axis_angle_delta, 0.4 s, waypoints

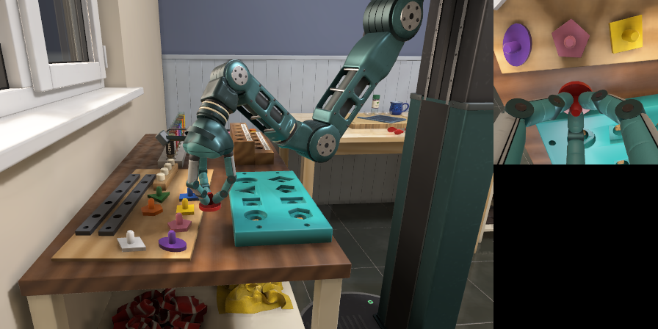R 523 183 879, 1 0 -100, -66 -75 -1, 9, tips 0 -12 152, 11 6 152, -11 7 152. Base. Camera 517 827 1154, -10 -95 -31, -99 11 1

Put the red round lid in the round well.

position: -7.5 0.7 -0.3; rotation: -0.06 0.99 0.15 0.5; gripper: 0.0; thumb: 0.0 0.9 -0.5; index: -1.3 -0.7 -0.8; middle: 1.3 -0.7 -0.7
base: 0.0 0.0 0.0
